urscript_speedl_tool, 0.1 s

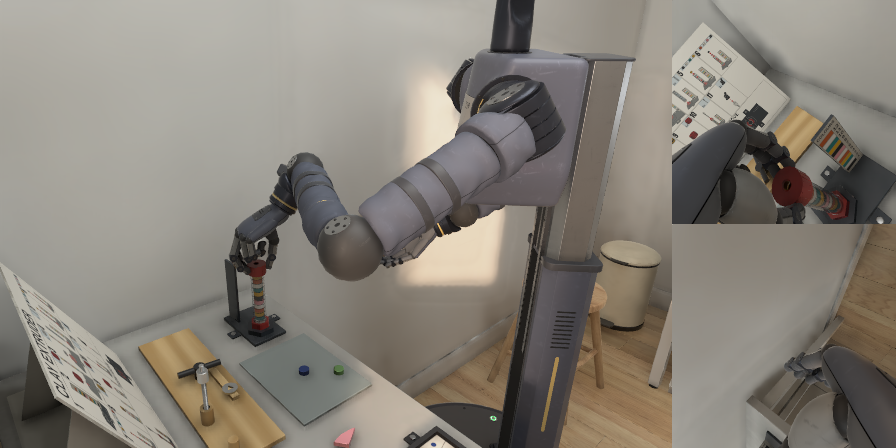R 125 543 1222, -97 -11 -22, -17 95 26, 96, tips 15 -12 123, 21 106 124, 4 106 125, -13 107 122, -28 104 102. L -163 472 930, 0 100 0, 94 0 34, 31, tips 15 -24 124, 24 -70 125, 6 -68 125, -10 -41 63, -21 -39 57. Base. Camera 638, 0 38 93, 100 0 0

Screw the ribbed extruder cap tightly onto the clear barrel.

speedl(in_tool([0.000, 0.000, 0.000, 0.00, 0.00, 0.00]), a=5) # right
rq_move(0) # right
set_thumb([0.000, 0.000, 0.000]) # right
set_index([0.000, 0.000, 0.000]) # right
set_middle([0.000, 0.000, 0.000]) # right
set_ring([0.000, 0.000, 0.000]) # right
set_little([0.000, 0.000, 0.000]) # right
speedl(in_tool([0.010, -0.002, -0.001, 0.00, 0.01, 1.57]), a=5) # left
rq_move(212) # left
set_thumb([0.000, 0.000, 0.000]) # left
set_index([0.000, 0.000, 0.000]) # left
set_middle([0.000, 0.000, 0.000]) # left
set_ring([0.000, 0.000, 0.000]) # left
set_little([0.000, 0.000, 0.000]) # left
set_base([0.000, 0.000, 0.00])
